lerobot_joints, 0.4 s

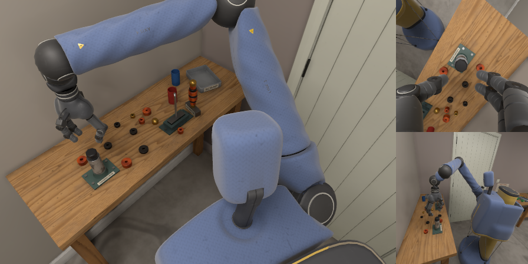R joints 138 -4 -100 96 -69 46 140, 550 281 203, 1 0 -100, 58 81 1, 58, tips 0 -40 176, 15 40 178, -15 40 178. Torso joints 453. Base. Camera -118 190 881, 60 -28 -75, -41 -91 2
{"j1.pos": 138.4, "j2.pos": -4.3, "j3.pos": -100.2, "j4.pos": 95.7, "j5.pos": -68.9, "j6.pos": 45.8, "j7.pos": 140.0, "grip.pos": 38, "thumb_x.pos": 0.0, "thumb_y.pos": -40.4, "thumb_z.pos": 176.2, "index_x.pos": 15.2, "index_y.pos": 39.7, "index_z.pos": 178.3, "middle_x.pos": -15.2, "middle_y.pos": 39.7, "middle_z.pos": 178.3, "t1.pos": 453.0, "forward.pos": 0.0, "left.pos": 0.0, "turn_left.pos": 0.0}

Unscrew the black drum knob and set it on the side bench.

{"j1.pos": 137.6, "j2.pos": -4.5, "j3.pos": -99.7, "j4.pos": 96.2, "j5.pos": -69.1, "j6.pos": 44.9, "j7.pos": 142.7, "grip.pos": 38, "thumb_x.pos": 0.0, "thumb_y.pos": -40.7, "thumb_z.pos": 176.2, "index_x.pos": 15.2, "index_y.pos": 39.4, "index_z.pos": 177.6, "middle_x.pos": -15.2, "middle_y.pos": 39.4, "middle_z.pos": 177.6, "t1.pos": 452.8, "forward.pos": 0.1, "left.pos": 0.0, "turn_left.pos": 0.0}
